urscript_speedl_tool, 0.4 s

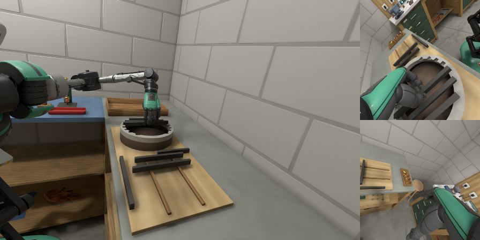R -275 46 217, 0 100 0, 95 0 -30, 96, tips 15 -12 123, 21 106 124, 4 106 125, -13 107 122, -28 104 102. L -117 300 771, -4 99 13, -28 -14 95, 7, tips 16 -35 125, 21 -58 126, 5 -56 125, -12 -54 121, -28 -54 109. Camera 1239, 5 33 94, 99 -15 0

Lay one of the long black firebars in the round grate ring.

speedl(in_tool([-0.001, 0.000, 0.000, 0.00, 0.00, 0.00]), a=5) # right
rq_move(0) # right
set_thumb([0.000, 0.000, 0.000]) # right
set_index([0.000, 0.000, 0.000]) # right
set_middle([0.000, 0.000, 0.000]) # right
set_ring([0.000, 0.000, 0.000]) # right
set_little([0.000, 0.000, 0.000]) # right
speedl(in_tool([0.001, 0.004, 0.011, 0.25, -0.03, 0.00]), a=5) # left
rq_move(255) # left
set_thumb([0.000, 0.000, 0.000]) # left
set_index([0.000, 0.000, 0.000]) # left
set_middle([0.000, 0.000, 0.000]) # left
set_ring([0.000, 0.000, 0.000]) # left
set_little([0.000, 0.000, 0.000]) # left
